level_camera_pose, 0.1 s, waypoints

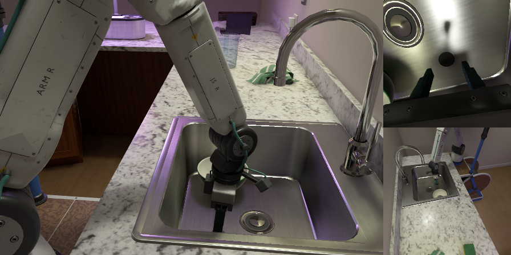R 67 551 633, -9 100 2, -17 0 -99, 59. Camera 610, 0 44 90, 100 0 0
R517638408491600502483500401059

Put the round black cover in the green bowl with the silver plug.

R517641408491600502485500401059
